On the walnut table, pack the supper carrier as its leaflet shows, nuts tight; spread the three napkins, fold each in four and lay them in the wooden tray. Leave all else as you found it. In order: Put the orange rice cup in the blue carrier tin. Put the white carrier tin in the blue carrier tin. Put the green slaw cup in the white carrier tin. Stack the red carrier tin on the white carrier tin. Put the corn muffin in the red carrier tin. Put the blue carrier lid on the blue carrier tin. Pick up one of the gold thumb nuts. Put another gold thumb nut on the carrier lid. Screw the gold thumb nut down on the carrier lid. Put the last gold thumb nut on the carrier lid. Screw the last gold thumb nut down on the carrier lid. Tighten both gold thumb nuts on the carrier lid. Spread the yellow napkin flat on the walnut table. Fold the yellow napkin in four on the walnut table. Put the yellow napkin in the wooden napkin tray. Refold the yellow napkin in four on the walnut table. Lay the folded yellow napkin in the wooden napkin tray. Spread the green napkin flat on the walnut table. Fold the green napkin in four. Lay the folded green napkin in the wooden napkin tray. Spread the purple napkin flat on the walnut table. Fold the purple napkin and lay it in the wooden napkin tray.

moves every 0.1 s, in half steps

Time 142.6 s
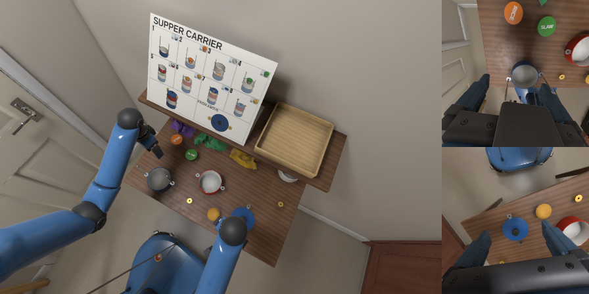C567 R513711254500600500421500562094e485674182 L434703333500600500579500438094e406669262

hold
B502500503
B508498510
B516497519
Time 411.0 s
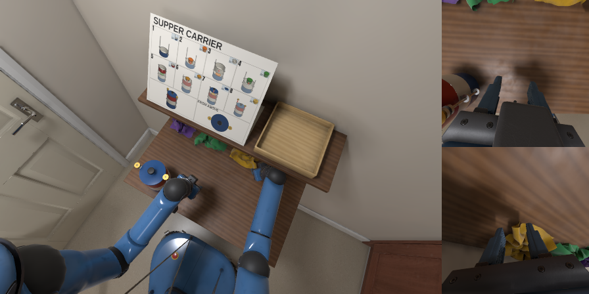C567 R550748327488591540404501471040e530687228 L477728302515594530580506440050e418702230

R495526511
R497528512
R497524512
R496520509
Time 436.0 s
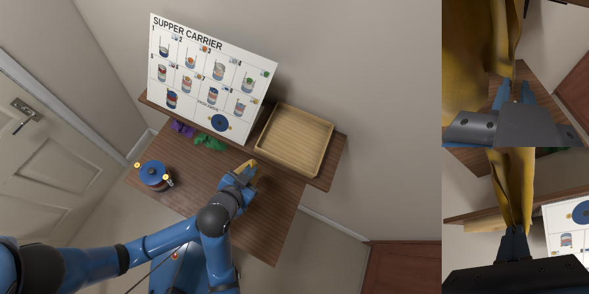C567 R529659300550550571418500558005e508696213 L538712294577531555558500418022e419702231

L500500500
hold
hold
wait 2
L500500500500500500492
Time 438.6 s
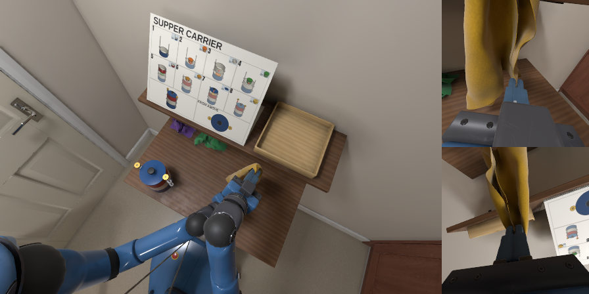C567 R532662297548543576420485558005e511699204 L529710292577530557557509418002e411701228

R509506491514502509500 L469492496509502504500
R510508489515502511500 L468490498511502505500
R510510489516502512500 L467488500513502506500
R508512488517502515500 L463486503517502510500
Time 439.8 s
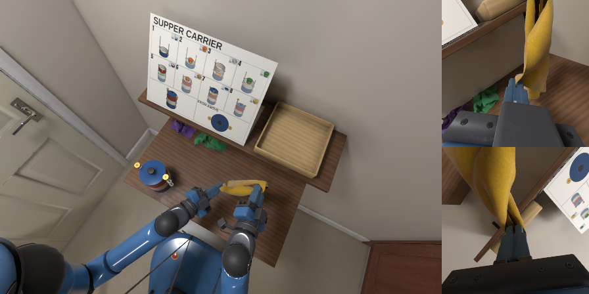C567 R537671288536526589438435544004e514701169 L505699295574526561540556427002e396697215

R507518481520500523500 L465476508524504515500
R504518482518500522500 L471474506522504515500
R503516484517498521500 L475474506521504516500
R501514483515498520500 L479472508521504516500
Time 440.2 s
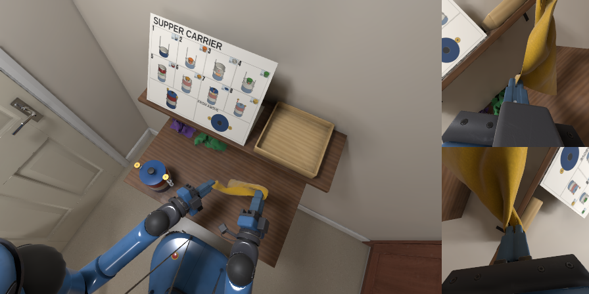C567 R538675284532519593451420534004e512698158 L498693297573525563530572437002e394696211

R499512484513500519500 L482472505521504516500
R496510485513498519500 L483472503521502516500
R497510483510498520500 L482470505521502516500
R495510482510498520500 L482470505522504515500
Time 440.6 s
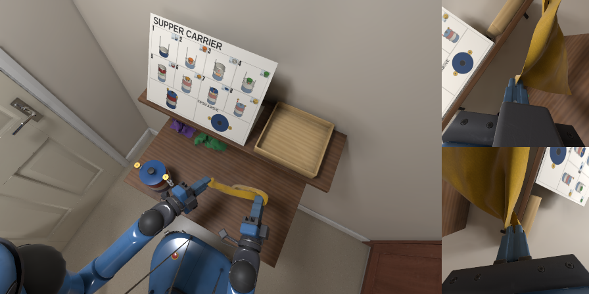C567 R537678280528515595464410525004e510696150 L494687298572524565519584449002e394695209

R492508483510496520500 L483472503520504514500
R494508484509496519500 L488476503516502512500
R495508487509498518500 L490482502515502511500
R496508489508500515500 L492486503510502507500
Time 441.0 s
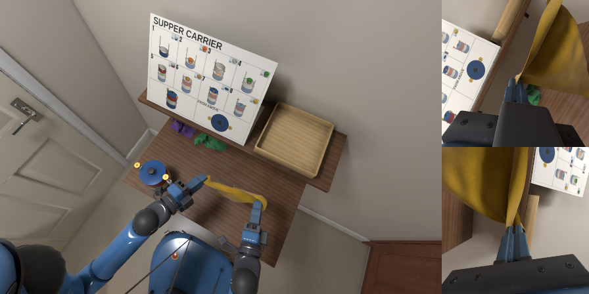C567 R536680277524512596477404518004e507693144 L491682298571522567509591460002e394695208

R498506490506498511500 L495492502505500504500
R499504493504498506500
R499502497503500504500
hold
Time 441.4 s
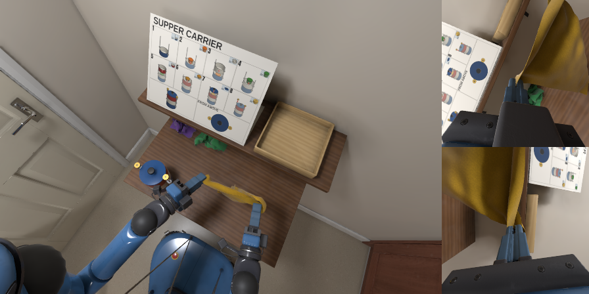C567 R535681275523510597483402514004e506692142 L490681298571522567507592462002e394695208

hold
hold
hold
R501498498
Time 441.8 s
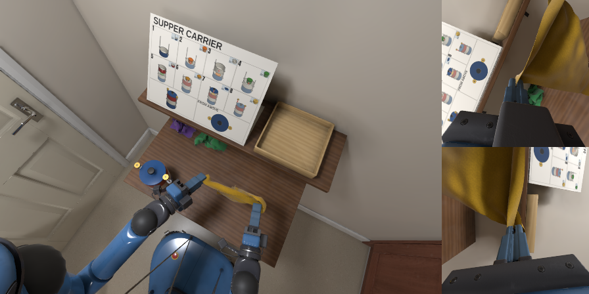C567 R535681275523510597483402514004e506692142 L490681298571522567507592462002e394695208

hold
hold
R500500500
hold
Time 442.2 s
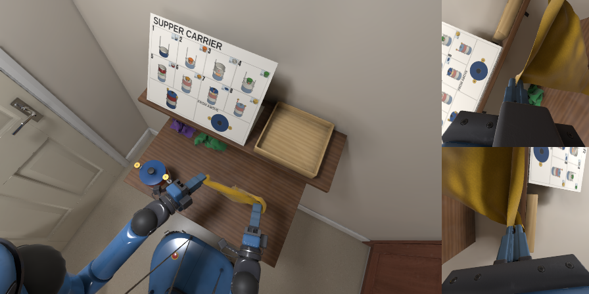C567 R535681275523510597483402514004e506692142 L490681298571522567507592462002e394695208

hold
hold
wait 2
R500500500
L500500500
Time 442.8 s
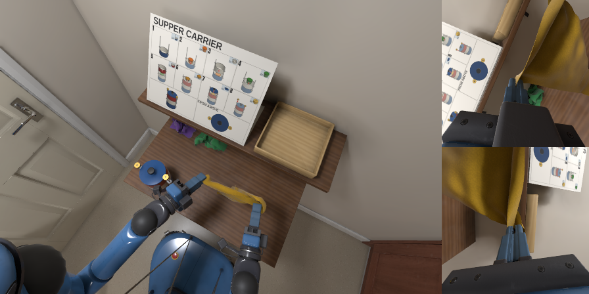C567 R535681275523510597483402514004e506692142 L490681298571522567507592462002e394695208

R500502500e499486497 L500502500e496484494
Re498474495 Le493472490
Re496466494 Le492464489
Re498464495 Le492462489
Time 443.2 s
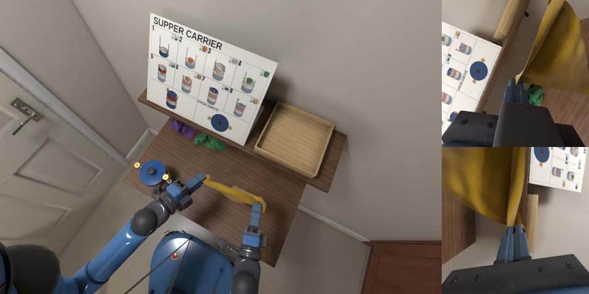C567 R535681275523510597483402514004e506687141 L490681299571522567507592462002e393690207

Re498460495 Le492458489
R500500500e498462495 Le493460492
Re499466497 Le494464493
Re498472499 L500498500e496470494
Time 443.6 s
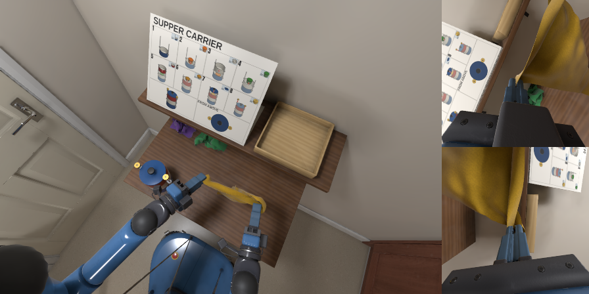C567 R535681275523510597483402514004e506679140 L490681298571522567507592462002e391682205

R500498500e498478499 Le498476495
Re498488499
hold
hold
hold
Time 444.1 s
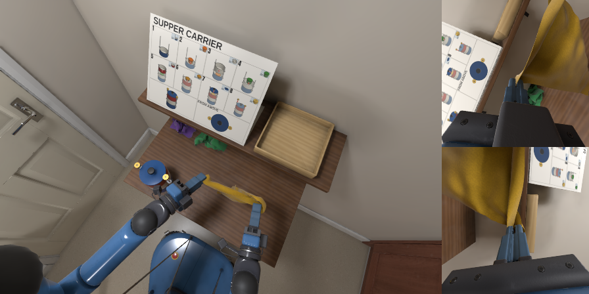C567 R535681275523510597483402514004e506676140 L490681298571522567507592462002e391678205

hold
R501498498499500502500 L498498499500502500500
R499500497498498504500
R499502497497498507500 L497500496497502501500
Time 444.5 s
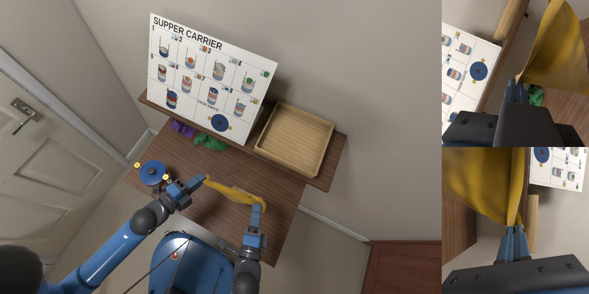C567 R535681275522512597485402515004e505676140 L490681298572522566507592462002e391678204

R500502496493498510500 L496502494496502500500
R496502494491496514500 L495502491493504501500
R494502493491496515500 L495502491491504500500
R495502491489494519500 L493502490489506499500
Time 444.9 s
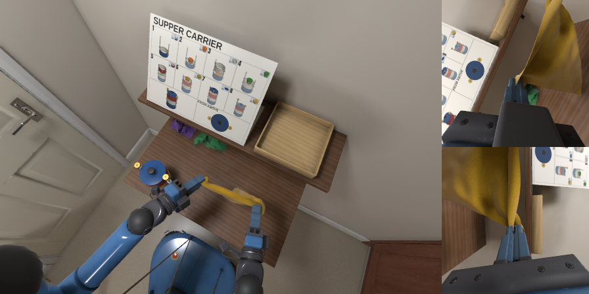C567 R535682273517521596495403522004e503676140 L489681296573526563506590456002e391678203

R493504490485492524500 L494504489488506501500
R493504490485492524500 L495502487488508501500
R493504490485492524500 L493502486488508501500
R494504489484492525500 L493504486486508502500
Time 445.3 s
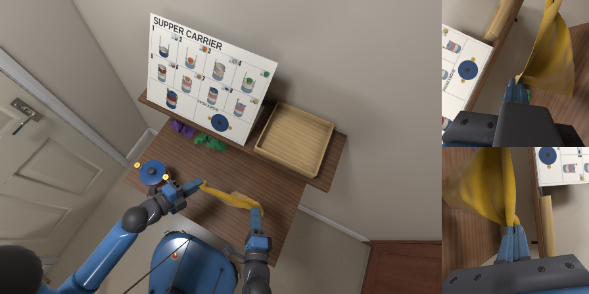C567 R533682271506534594512407534003e499677143 L488682294576532556502585448002e393677200

R493504488484492525500 L493504486486508502500
R493504488485494526500 L493502488487506500500
R493502488486494525500 L492502485487506500500
R493502488485492524500 L492504485487508500500
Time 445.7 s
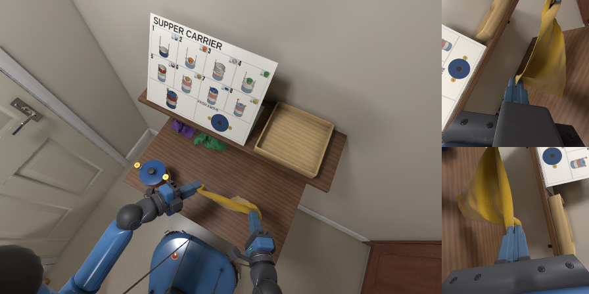C567 R531683268494545589527415545002e496679149 L486683290579538549499579439002e395677198

R492502489485492524500 L493504486487508500500
R493502490485492524497 L493502486488508503500
R494502489484492525500 L493502486488508503500
R493502488484492525500 L493504488487508500500
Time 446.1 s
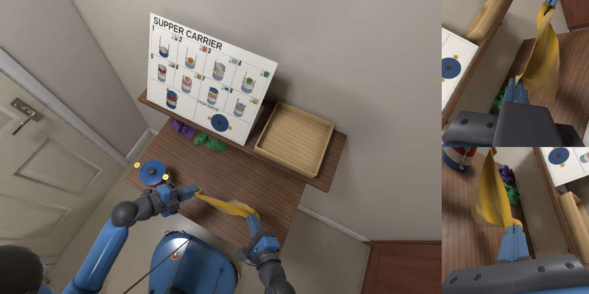C567 R530684266479553582539427556002e496681157 L484684287581543540494573432002e399678196

R493502488484492525500 L494502489487506500500
R493502488485492524500 L494500489488506501500
R493502488485492524500 L494500489491506500500
R492502489485494522500 L495502491493504501500
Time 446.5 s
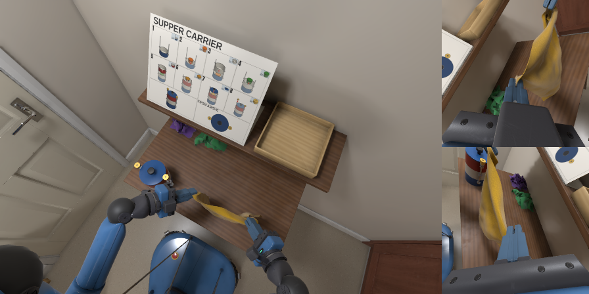C567 R528684263465557574547442567002e499684165 L483684285582546533491567427002e402678196

R493500490489494519500 L496502494493504501500
R494500493491496514500 L497500496
R496500494493496510500 L499500497
R497500496494498508500
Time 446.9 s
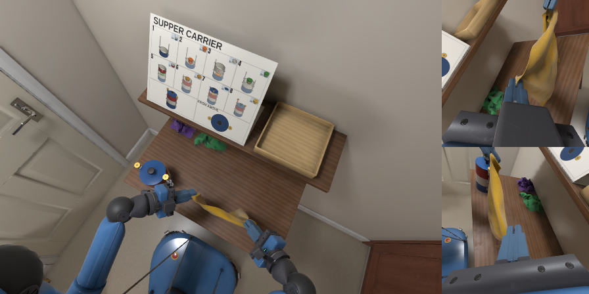C567 R527684261457557570550451571002e502685168 L483684284583547531490566425002e403678196

hold
R498498499499500502500
hold
hold
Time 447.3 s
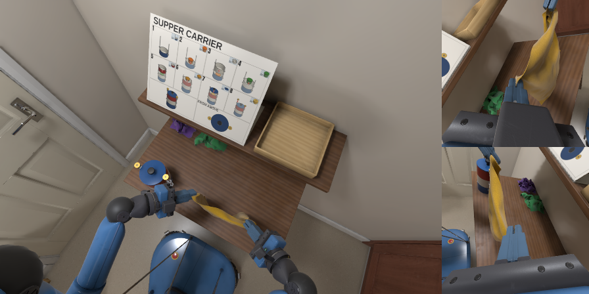C567 R527684261456558569551453572002e502685169 L483684284583547531490566425002e403678196

hold
hold
hold
hold
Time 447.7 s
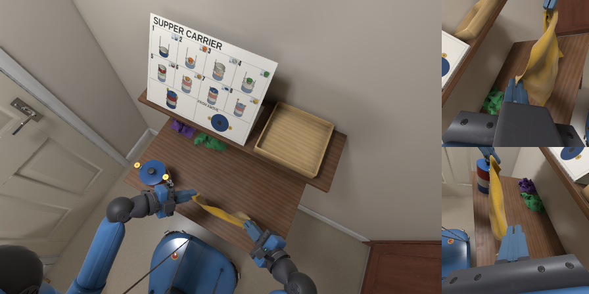C567 R527684261456558569551453572002e502685169 L483684284583547531490566425002e403678196

hold
hold
hold
hold
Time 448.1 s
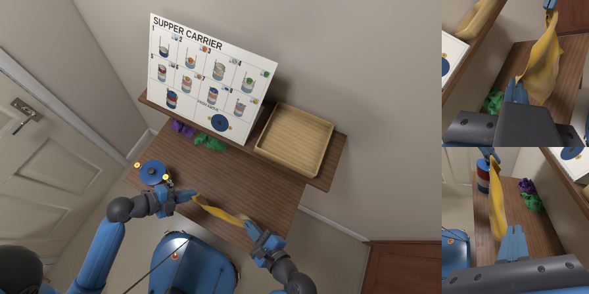C567 R527684261456558569551453572002e502685169 L483684284583547531490566425002e403678196

hold
hold
hold
hold
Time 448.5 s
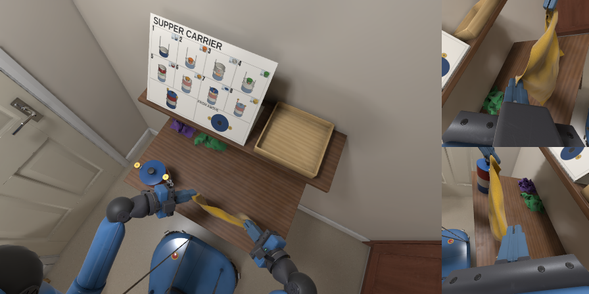C567 R527684261456558569551453572002e502685169 L483684284583547531490566425002e403678196

hold
hold
hold
hold
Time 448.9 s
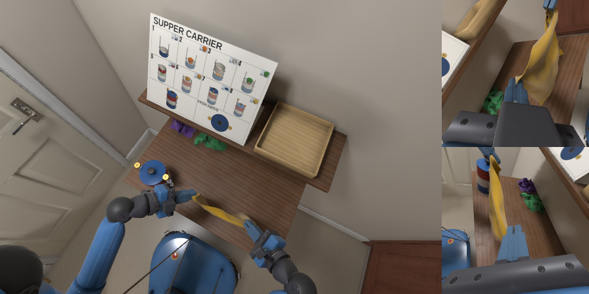C567 R527684261456558569551453572002e502685169 L483684284583547531490566425002e403678196

hold
hold
hold
hold
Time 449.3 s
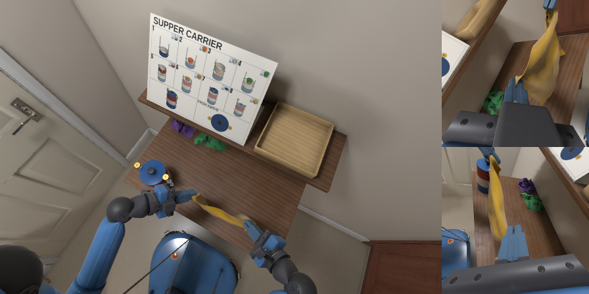C567 R527684261456558569551453572002e502685169 L483684284583547531490566425002e403678196

hold
hold
hold
hold
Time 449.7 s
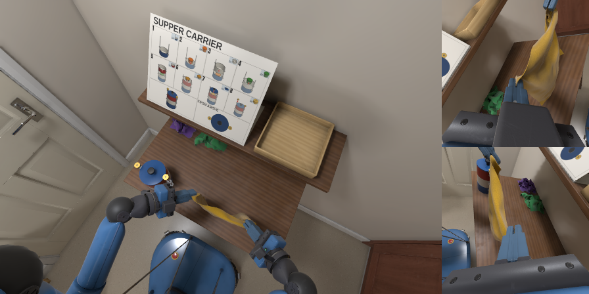C567 R527684261456558569551453572002e502685169 L483684284583547531490566425002e403678196

hold
hold
hold
hold
hold
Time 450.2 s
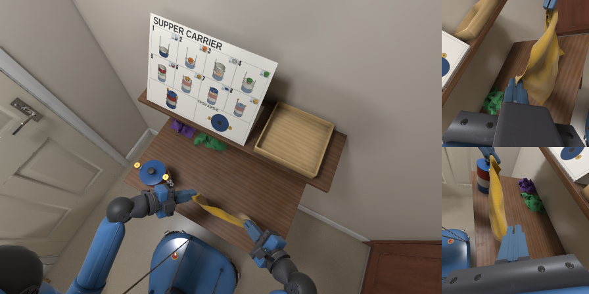C567 R527684261456558569551453572002e502685169 L483684284583547531490566425002e403678196

hold
hold
hold
hold
L500500500497500501500
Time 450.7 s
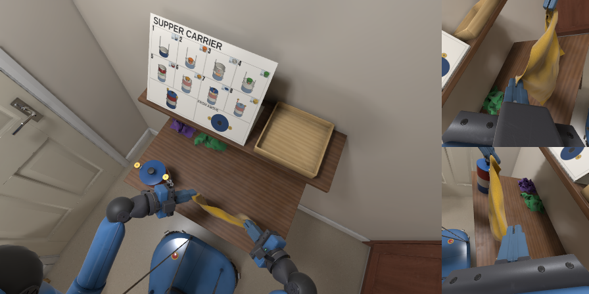C567 R527684261456558569551453572002e502685169 L483684284583547531490566425002e403678196

R501502498 L498500499
R502502496 L498500499498502499500
R503504495497498501500 L497500496496504498500
R501506494496498503500 L498500495494504499500
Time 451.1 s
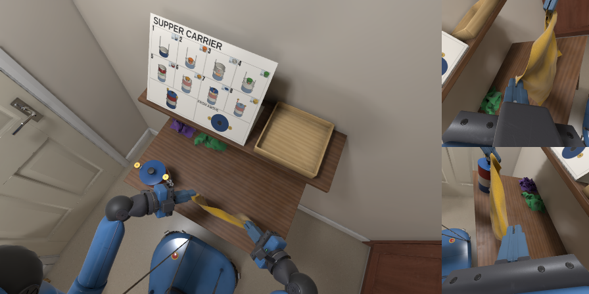C567 R527685260455558568551454573002e502685169 L482684284583548528489564424002e404679196

R502510492496498503500 L496498494492504498500
R503512488496498503500 L494498493490506498500
R505514485496498503500 L493500492490506498500
R503516484495498502500 L491500491487508499500
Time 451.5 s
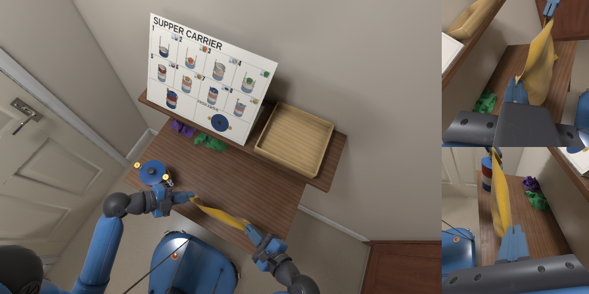C567 R528688258453559566551457575002e501685170 L481684282585548521487558420002e407679197

R504516482494498504500 L492500489486508498500
R506516483494498504500 L492500489486508498500
R504518482495496502500 L492498489486510498500
R504518482495496502500 L491498491486510498500
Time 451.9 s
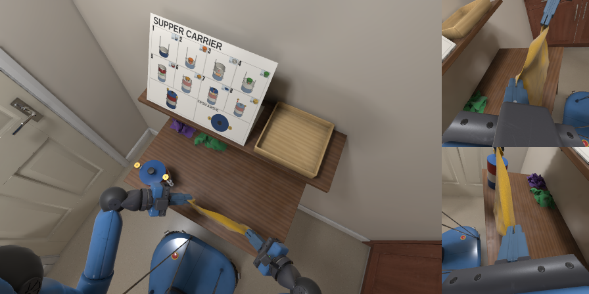C567 R529692254450560562550461577002e500685170 L479684279587548510482549415002e411681199

R506518483494498504500 L489498490486508498500
R507518481494498504500 L489498490486508496500
R507518481495496502500 L489498490486508496500
R507516481493496501500 L488496492486508496500
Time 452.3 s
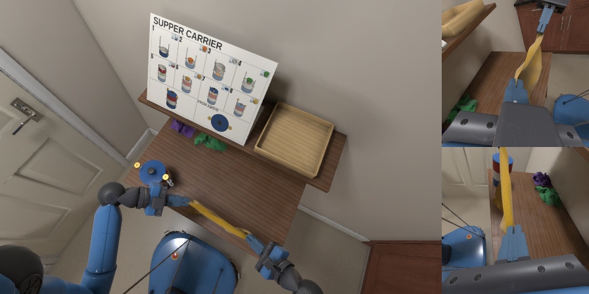C567 R529695250446560559549465580002e499685170 L477684277588547499478541411002e414682202

R508516482 L487496494488506497500
R509514485496498500500 L488496497490504498500
R510512487494498499500 L490496498492504498500
R510510487 L489494499492504498500
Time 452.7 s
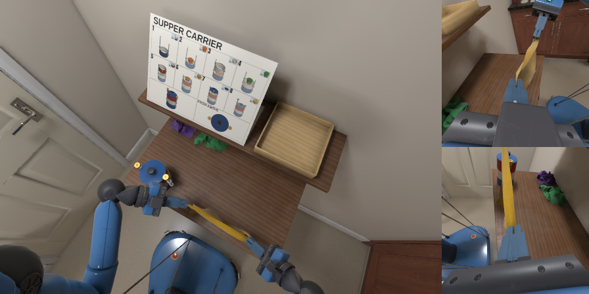C567 R529698248443560557549469582002e499685171 L476684275589546492474534410002e415683204

R511508490 L490494502
R510506493495500496500
R510504493 L490494507499498497500
hold
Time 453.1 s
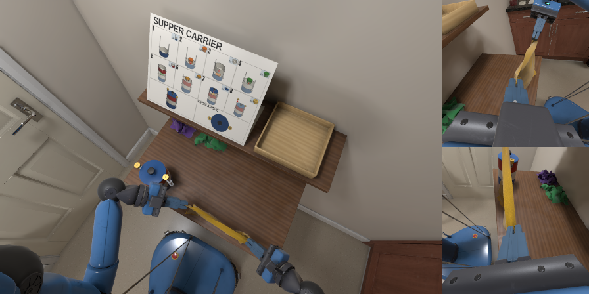C567 R529698247443560556548469582002e499685171 L476685274589545490473533409002e416683205

hold
hold
hold
hold
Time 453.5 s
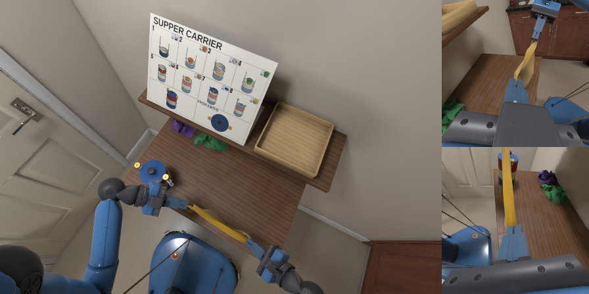C567 R529698247443560556548469582002e499685171 L476685274589545490473533409002e416683205

hold
hold
hold
hold
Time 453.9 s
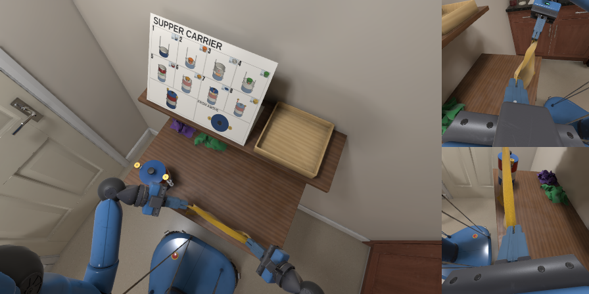C567 R529698247443560556548469582002e499685171 L476685274589545490473533409002e416683205

hold
hold
hold
hold
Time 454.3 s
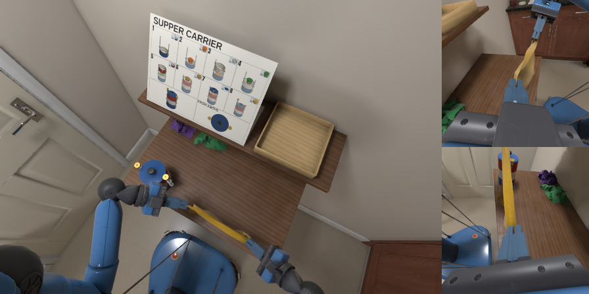C567 R529698247443560556548469582002e499685171 L476685274589545490473533409002e416683205

hold
hold
hold
R511500496
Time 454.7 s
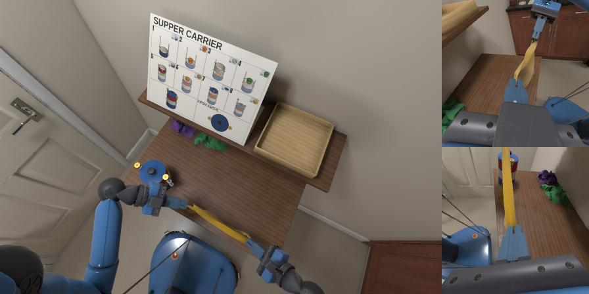C567 R529698247443560556548469582002e499685171 L476685274589545490473533409002e416683205

R511498496497502496500 L492494507
R508494497499502497500 L493496506
R505488498 L493498506
R503484499501500498500 L496498505
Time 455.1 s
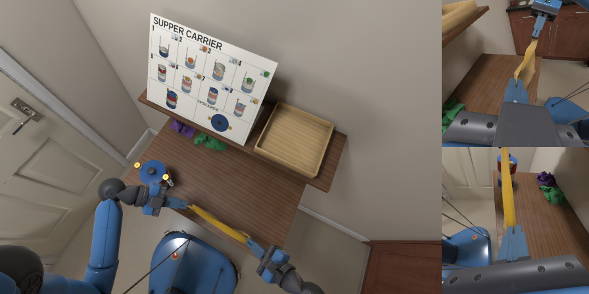C567 R529697247443559557549469581002e499685171 L476685274589545490473533409002e416683205

R500482500502500501500 L496500503
R499480502502500501500 L499502502
R499478502504500502500 L499504502
R496478503504500502500 L500504500
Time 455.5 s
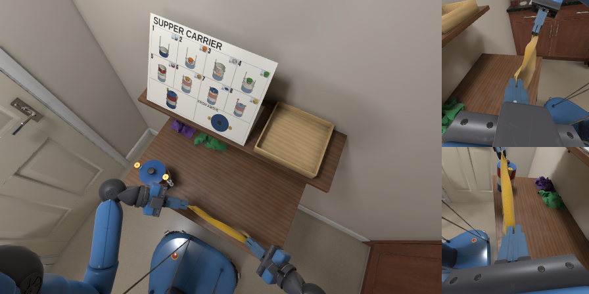C567 R528692248442556559550468581002e500685172 L477686274589545490474533409002e415683204

R495478502504500502500 L503504499
R495480502503500504500 L503504499
R496484503503500504500 L503504499
R496488503
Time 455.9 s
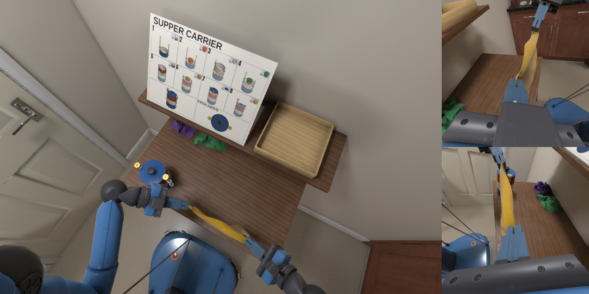C567 R527688248441554560550467580002e500685172 L477687274589544491474533409002e415682204

R497492501502500501500
hold
hold
hold
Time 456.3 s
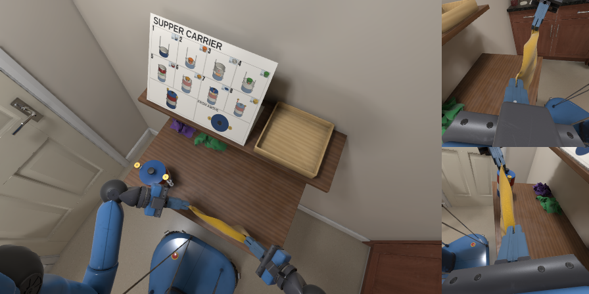C567 R527688248440553560551467580002e500685172 L477687274589544491474533409002e415682204

hold
hold
hold
hold
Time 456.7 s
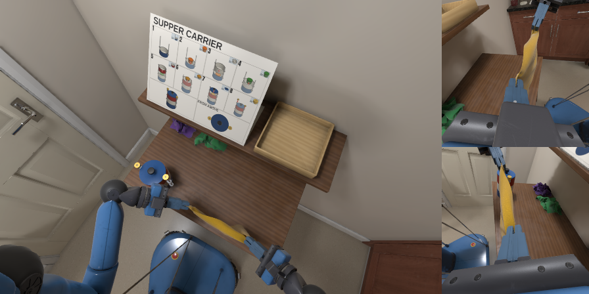C567 R527688248440553560551467580002e500685172 L477687274589544491474533409002e415682204

hold
hold
hold
hold
